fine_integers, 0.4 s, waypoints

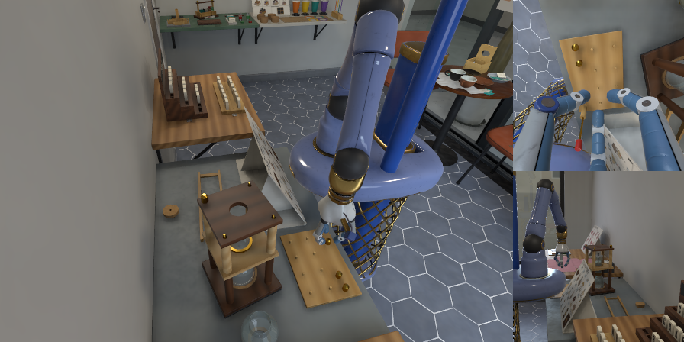R 222 345 178, 1 -1 -100, 81 -58 1, 28, tips 0 -22 147, 19 11 147, -19 11 146. Base. Camera 522 784 815, -17 -75 -64, -98 20 2
22161,34453,17845,27855,14289,139,2794,0,-2196,14662,1924,1112,14674,-1899,1058,14639,0,0,0

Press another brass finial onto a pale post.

17245,37677,6851,27963,14344,134,2783,0,-2216,14625,1937,1111,14670,-1898,1068,14634,-2,0,1
